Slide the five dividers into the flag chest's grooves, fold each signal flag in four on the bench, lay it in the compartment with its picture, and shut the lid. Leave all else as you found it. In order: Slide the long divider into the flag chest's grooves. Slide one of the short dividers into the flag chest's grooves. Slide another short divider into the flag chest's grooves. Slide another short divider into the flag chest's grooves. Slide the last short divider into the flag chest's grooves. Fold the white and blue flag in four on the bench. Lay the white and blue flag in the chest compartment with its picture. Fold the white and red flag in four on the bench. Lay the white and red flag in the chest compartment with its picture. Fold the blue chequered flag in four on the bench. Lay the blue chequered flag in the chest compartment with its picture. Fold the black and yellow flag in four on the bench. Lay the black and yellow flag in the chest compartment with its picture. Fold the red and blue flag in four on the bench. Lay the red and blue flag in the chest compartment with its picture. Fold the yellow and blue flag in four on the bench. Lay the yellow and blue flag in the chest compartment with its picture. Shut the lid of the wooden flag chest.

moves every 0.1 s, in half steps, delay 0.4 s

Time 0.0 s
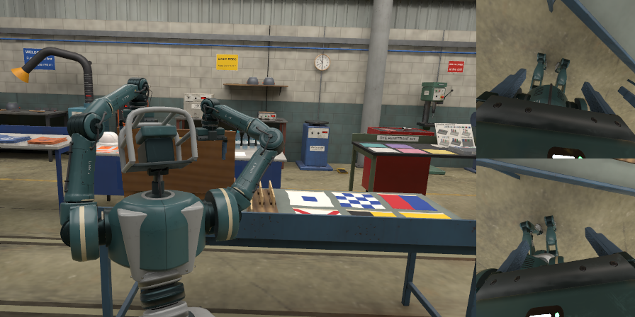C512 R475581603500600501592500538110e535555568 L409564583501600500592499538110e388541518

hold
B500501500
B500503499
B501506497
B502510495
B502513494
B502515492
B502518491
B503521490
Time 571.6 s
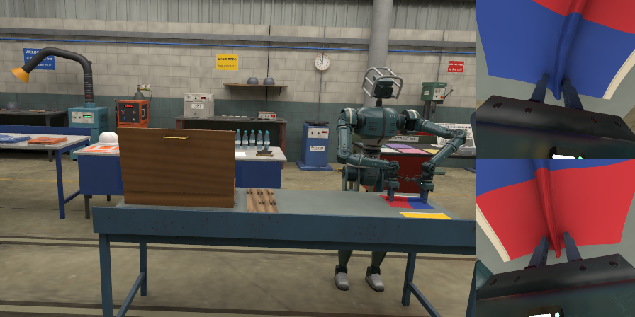C512 R740674778500600499497499400029e671610804 L791674776500600500503500600025e845574802

hold
hold
hold
R497506501
hold
R497508501
hold
hold
hold
hold
hold
hold
hold
hold
hold
hold
hold
hold
R497506501
hold
R497508501
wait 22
R497506501502500501490 L501506498498500499490
R497506501502500501490 L501506498498500499490
R498506499500502500490 L502506501500500500490
R498508499500502500492 L502506501500500500492
R497506501500500500494 L503506499500500500493
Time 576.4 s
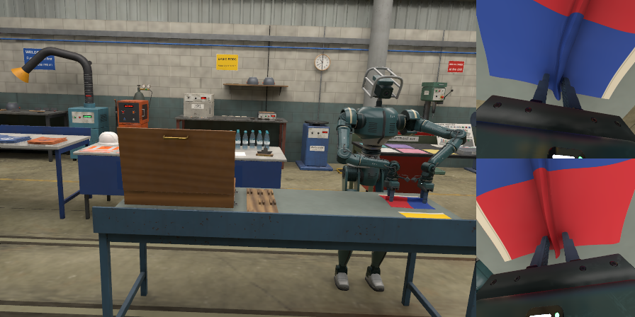C512 R740674778500600499497499400027e671610804 L791674776500600501503499600025e845574802

hold
R498506499502500501495 L501506498500500500495
R498508499
hold
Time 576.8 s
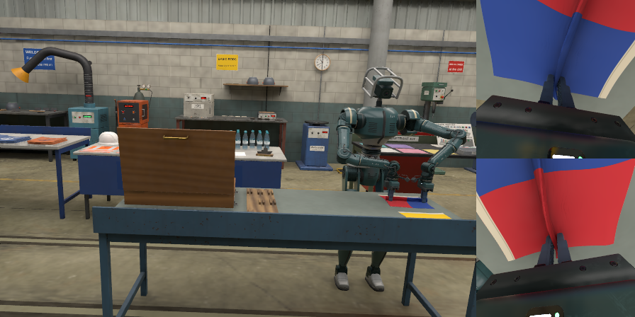C512 R740674778500600499497499400004e670610804 L791674776500600500503500600005e845574802

R498506499
hold
hold
R498496499 L501494498
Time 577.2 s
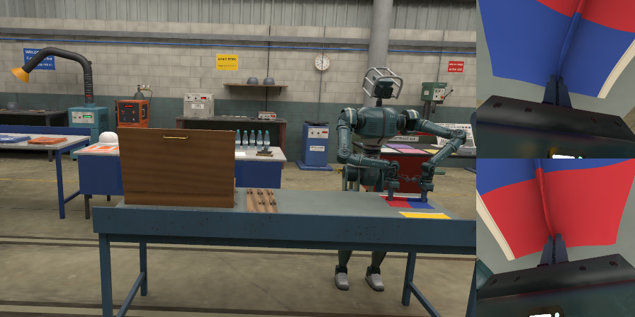C512 R740674778500600500497500400003e671610804 L791674776500600500504500600002e845574802

R498484499 L501484498
R499470497 L501468498
R499456497 L501454498500498500500
R499444497 L501442498
R498436495 L499434497
R496432489500498500500 L497432492
R490434484 L493434488500498500500e504462500
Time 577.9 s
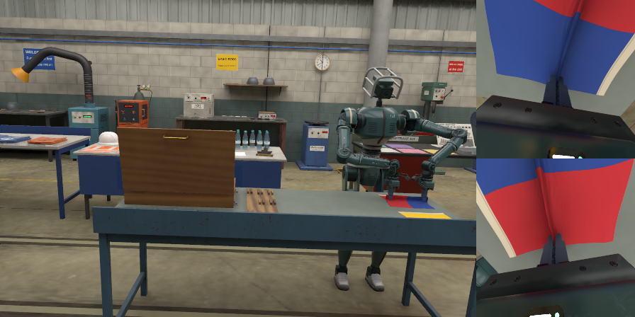C512 R740670777500600500497500400003e670610803 L791671776500600500504500600002e846572802

R484440474500498500500 L485438480500496500500
R478446467500496500500 L480444472500496500500
R473450460500496500500 L476450466500496500500
R468458456499496502500 L471458464500496500500
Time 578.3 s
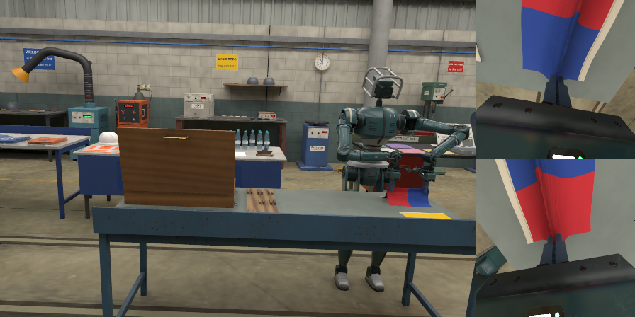C512 R740657776500600500497500400003e669605800 L791657775500600500503500600002e849566804

R462472450497498501500 L464470456497496501500
R457484448496498500500 L457482450496498500500
R453492446496498500500 L452490448494500499500
R454498449496500500500 L454496449494500499500
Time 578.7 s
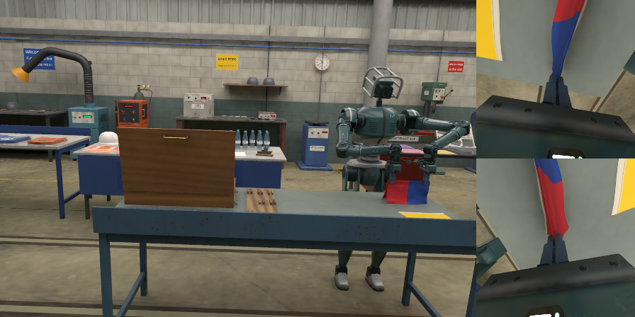C512 R736644769501600500500500400003e666599797 L787644769500600500500500600002e847560802

R458498453493500501500 L458500453493500501500e454502475
R466500461 L465500463e460500481
R474500472496500500500 L476500473496500500500e471502486
R483500480 L483500480e481498493
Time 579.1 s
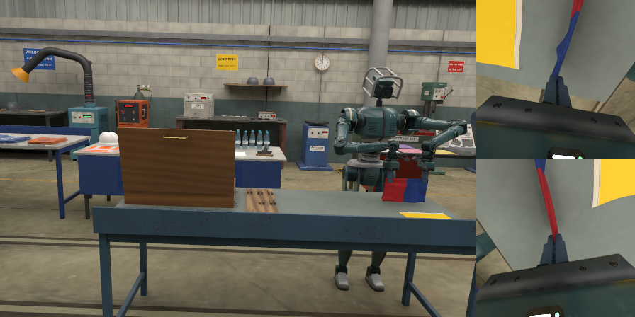C512 R727640758500600497501497400003e661594796 L778639758500600497498503600002e839559796

R492500489 L492500489e489500495
hold
L500500500
R499500502
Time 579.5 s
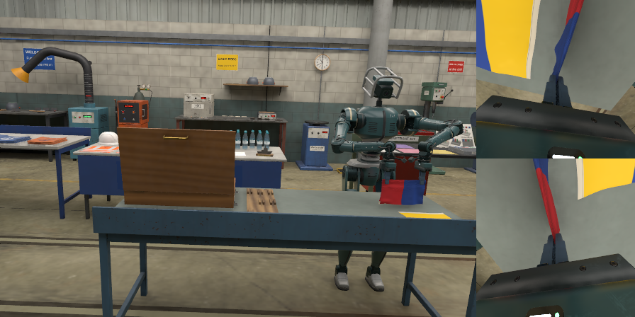C512 R719639749500600494501494400003e658592796 L770639750500600494498506600002e830559791

hold
hold
R500504504497500501500 L500504504497500501500
R500508509496500500500 L499508511494500499500
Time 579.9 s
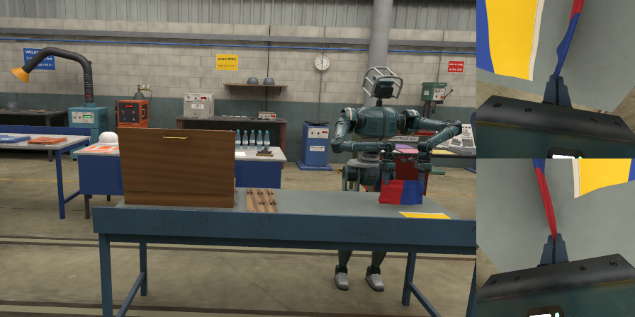C512 R718639748500600493501493400003e658592796 L769639748500600493498507600002e829559791

R500512518491500500500 L500512518491500500500
R499516524487500500500 L500516522488500501500
R501520530484500501500 L499522529485500499500
R500526536484500501500 L499528535483500498500
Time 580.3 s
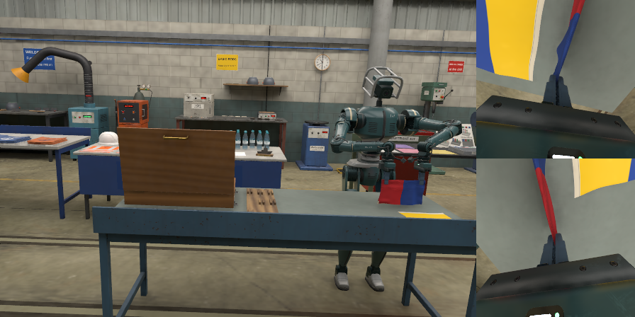C512 R718639748500600492501492400003e657592796 L769640749499600493498507600002e829559791

R501528538484500501500 L499530539482500500500
R501532538485500499500 L500532540482500500500
R501532538485500499500 L499532538484500501500
R499532538485500499500 L499534538487500500500e504516502
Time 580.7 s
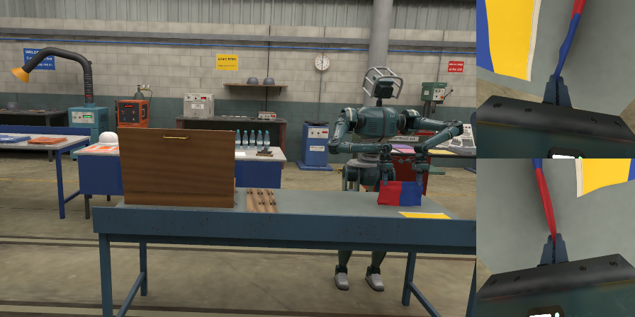C512 R718643753500599483501484401003e653595799 L769643754500599484499516599002e831560792

R499532538485500499500 L499534538487500500500
R499534538487500500500 L499532538487500500500
R501534538487500500500 L499534538487500500500
R501532538487500500500 L500534536487500500500
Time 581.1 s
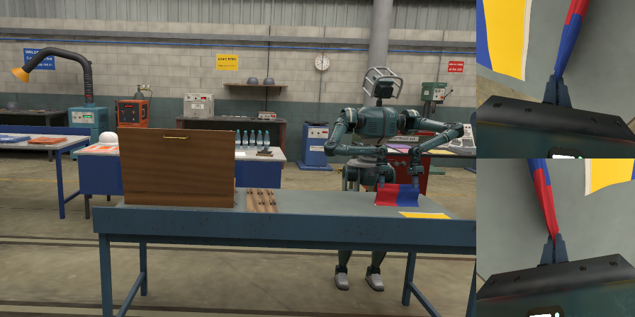C512 R718650762500596472501472404003e649600805 L769650762500596471499529596002e834563793

R499532538488500501500 L499534538488500501500
R500532536489500499500e495516520 L499534538488500501500
R501534538491500500500e495516520 L501534538491500500500
R501534538491500500500 L499532538491500500500
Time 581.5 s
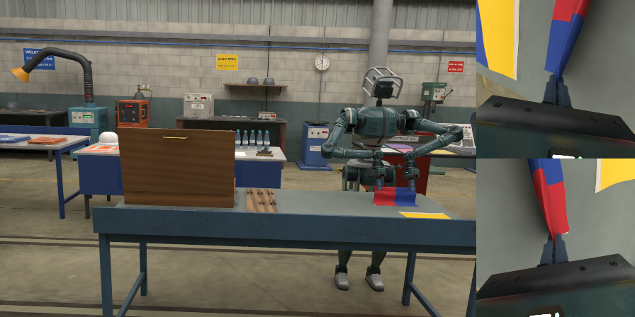C512 R718657770500592462501462408003e646604811 L768657770501592462499538592002e833569794

R499530533493500501500 L499530533494500499500
R499526529496500500500 L499526529494500499500
R501520521496500500500 L501520521496500500500e492518503
R499514515496500500500 L501514516497500501500
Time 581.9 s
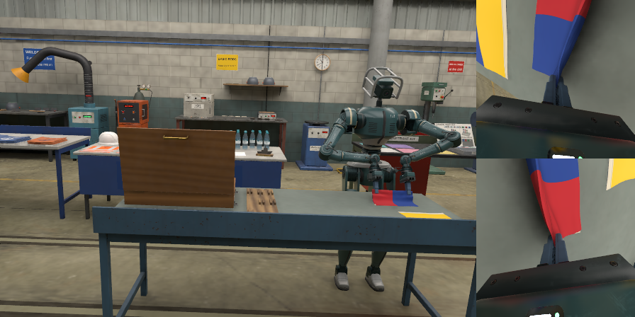C512 R718664778500589455501455411003e644608816 L768665778500589454499546589002e832578795

R500506509 L500508509
hold
R500500500
hold
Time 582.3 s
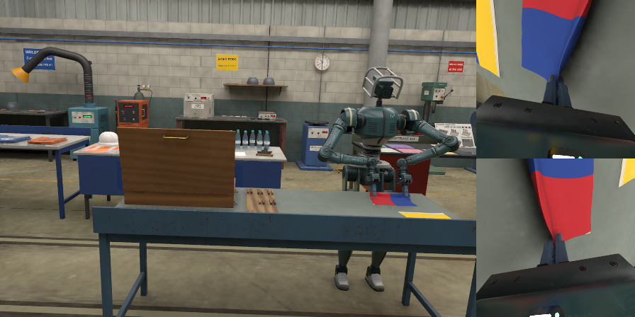C512 R718670784500587451501451413003e644612820 L768670785501587450499550587002e830584796

R500500500500500500518 L500500500500500500518
hold
hold
hold
hold
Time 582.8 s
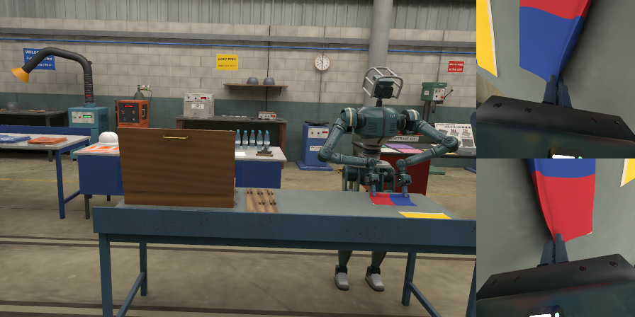C512 R718671786500587450501450413003e644612821 L768671786500587450499550587002e830585796

hold
R500490504504500500540 L502488505503500499540
R499478511509500500540 L501476512509500500540
R499468515513504500540 L499468511513504500540
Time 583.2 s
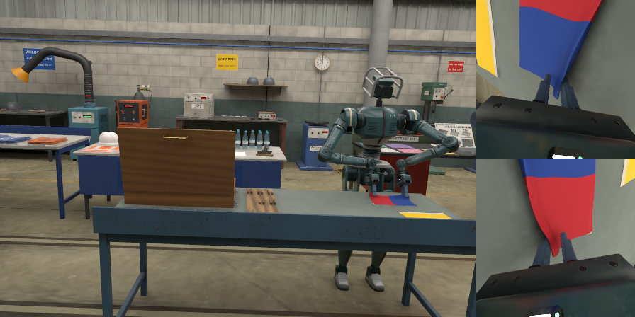C512 R718671786500587450501450413021e644612821 L768671786500587450499550587020e830585796

R502466519516508499540 L497466505516510499540
R504472520515516496536 L496472489516518499539
R506480516512524497500 L494480475513526500500
R508486515512528497500 L492486465513530500500
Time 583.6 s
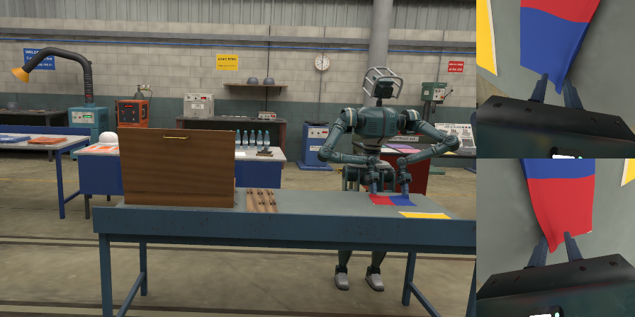C512 R718666788500589455500455411042e643611820 L768667788500589455500545589039e832581796

R510490512511528496500 L492490465512530499500
R511492510512530495500 L491490464512532499500
R511492510510530494500 L488492465512532499500e501480498
R514492509510530494500 L486492464512530499500
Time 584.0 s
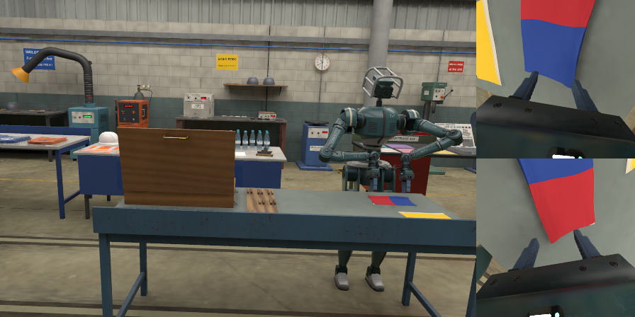C512 R719662791497593464487464408074e645612819 L767662784494593464513536592071e834574795

R514492507509530495500 L487492467510530498500
R515492505507530495500 L484490468510532498500
R515494505506530492500e520512501 L484492470511532496500
R518496504506528492500 L481496471509532495500
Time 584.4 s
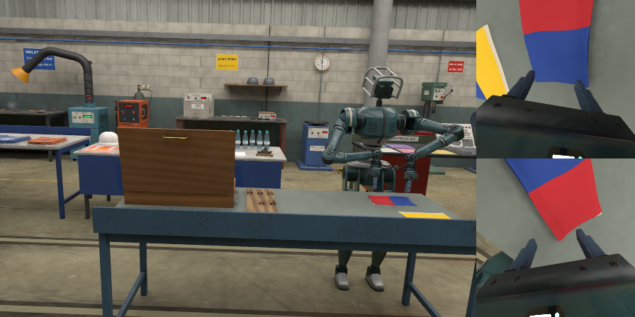C512 R721660793493596473465472410078e650615819 L765660777488596475535528590078e835567794

R519496502506530492500 L480498472509532495500
R521498502506530492500 L479498474509532495500
R522500500504530493500 L479498479506532496500
R523502498504530493500 L477500482506532496500
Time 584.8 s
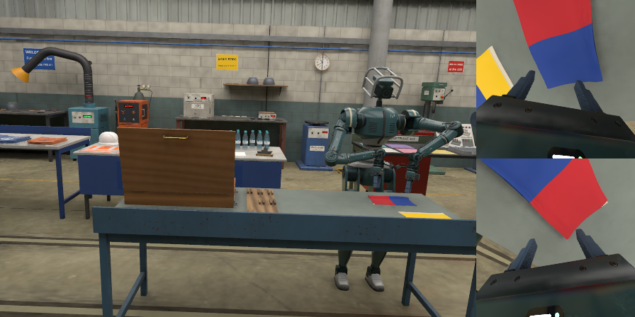C512 R725658795493598481442480421078e656619820 L761659769485598488558519579078e829561791

R524504496502532492500 L477504484507532495500
R525506494501532494500 L475506488506532496500
R524508492501532494500 L476508490506532496500e466514492
R523508489501530494500e523510507 L477508493504532495500e461512492
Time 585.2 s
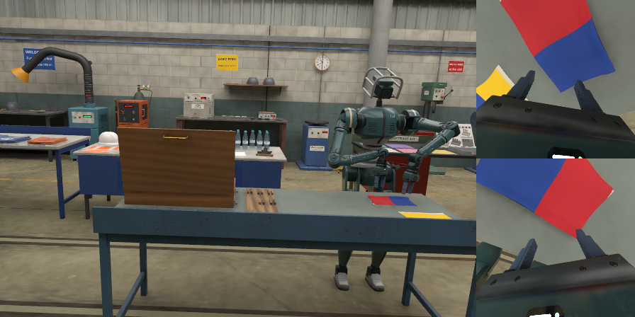C512 R729658795495599485427486434078e661622821 L757658764485599496573514567078e824561789

R521508488499530493500 L477508493504532495500e459512493
R522508486499532493500 L476510495504532495500e460516496
R522510486499532493500 L479512498504532495500
R521510484498532495500 L480510499503532495500
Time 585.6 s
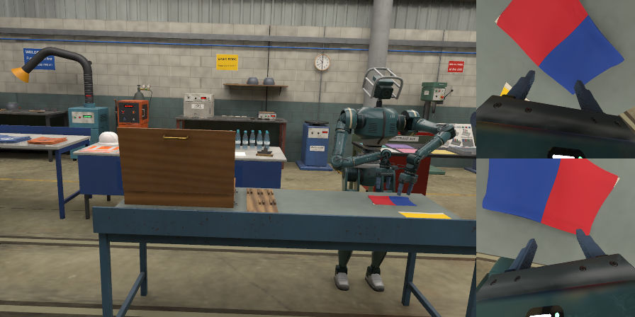C512 R735660794497599488412491453078e667626823 L752660761488599505588508548078e817565787

R518508482498532495500 L482508500503532495500
R515508483498528495500 L485508499503528495500
R513506486497522496500 L488506501502522496500
R510504489497516496500 L492504503501516498500
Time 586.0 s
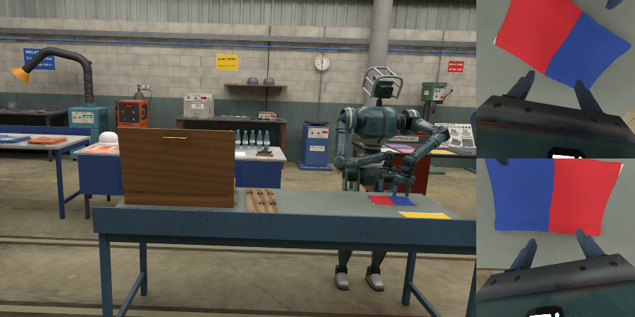C512 R739662791499599488403496475078e672627825 L747662760493599511597504525078e808568786

R506502492499512497500 L493502501501512498500
L496502500
L500502500500502500500
hold
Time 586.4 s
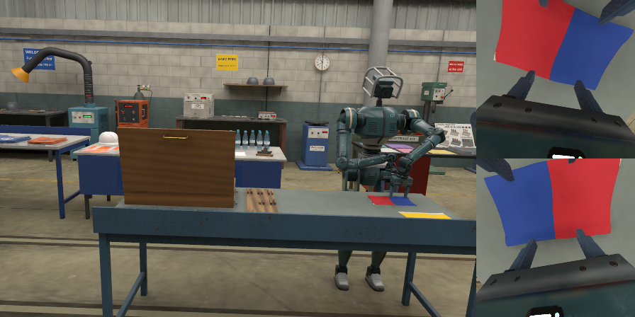C512 R743663787500599487400499495078e677628827 L744663761499599513600500505078e802571786

hold
hold
R499510497498500499500 L498508499
R499520497498502499500 L496518498500502500500
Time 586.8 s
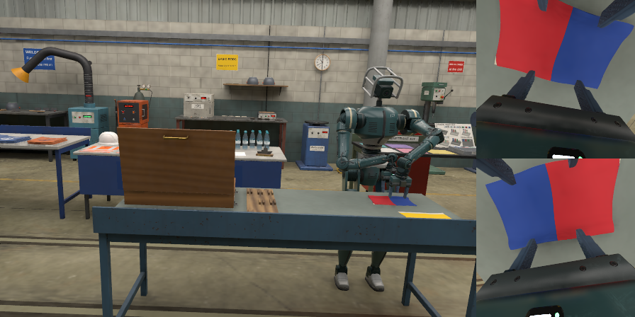C512 R743663787500599487400500499078e678628827 L744664761500599514600500501078e800572786

R497532496500504500500 L494530499500504500500
R497538496500504500500 L492538498500504500500
R497534496500504500500 L494534499e480520504
R499522497 L496522500500502500500
R501510498 L498510499
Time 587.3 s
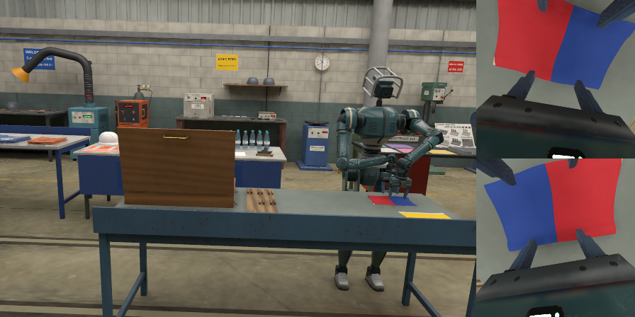C512 R743665786500599486400500499078e678629828 L743666761500599514600500501078e799574786

R501504498 L500504500
hold
hold
hold
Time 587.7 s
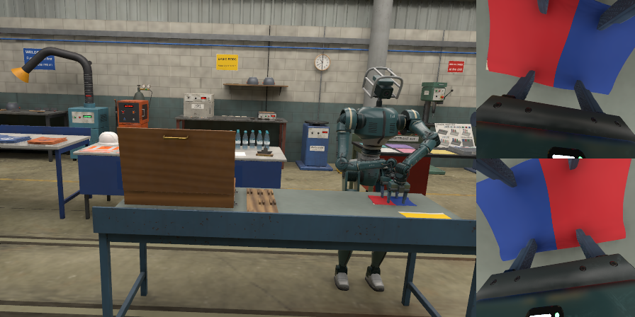C512 R742673786500599486400500502078e678630829 L742673760500599514600500498078e795578787

R500502500 L500504500
R500504500 L499506502
R500508500 L499508502
R500508500 L500508500
R500508500 L500508500
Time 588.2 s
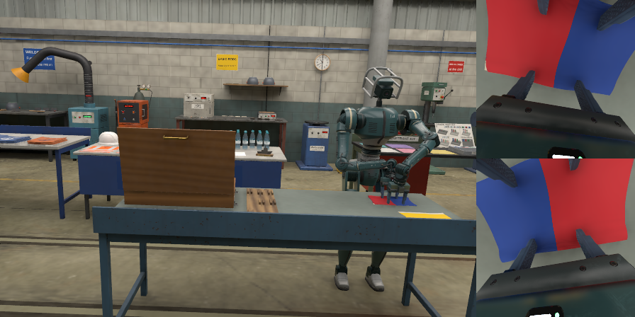C512 R743673785500599486400500502078e678630829 L742673760500599514600500498078e795578787

R500508500500500500500
hold
hold
hold
